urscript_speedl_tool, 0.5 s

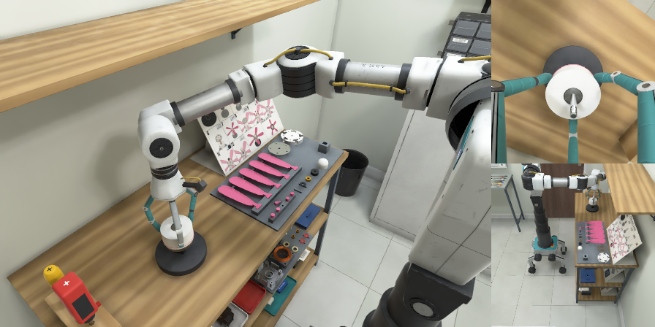R -184 642 532, 0 100 -1, -62 -1 -78, 77, tips 0 -45 199, 38 22 199, -39 23 199. Base. Camera 1544, 0 61 79, 100 0 0

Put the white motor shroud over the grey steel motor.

speedl(in_tool([0.000, 0.001, 0.015, 0.00, 0.00, 0.00]), a=5)
rq_move(165)
set_thumb([0.000, 0.000, 0.000])
set_index([0.000, 0.000, 0.000])
set_middle([0.000, 0.000, 0.000])
set_base([0.000, 0.000, 0.000])
